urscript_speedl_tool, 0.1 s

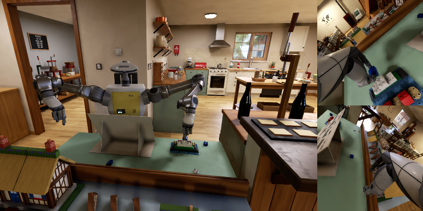R -561 374 864, 0 100 1, 80 0 -60, 35, tips 13 15 134, 16 85 135, 7 47 80, -11 44 71. L 175 507 939, 0 100 0, 25 0 97, 13, tips 15 -30 134, 17 -71 135, 7 -48 68, -11 -47 60. Base. Camera 637, 0 30 95, 100 0 0

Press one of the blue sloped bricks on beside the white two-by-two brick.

speedl(in_tool([0.000, 0.000, 0.000, 0.00, 0.00, 0.00]), a=5) # right
rq_move(169) # right
set_thumb([0.000, 0.000, 0.000]) # right
set_index([0.000, 0.000, 0.000]) # right
set_middle([0.000, 0.000, 0.000]) # right
set_ring([0.000, 0.000, 0.000]) # right
speedl(in_tool([-0.096, 0.068, 0.069, 0.02, -0.02, -0.27]), a=5) # left
rq_move(255) # left
set_thumb([0.000, 0.000, 0.000]) # left
set_index([0.000, 0.000, 0.000]) # left
set_middle([0.000, 0.000, 0.000]) # left
set_ring([0.000, 0.000, 0.000]) # left
set_base([0.000, 0.000, 0.00])
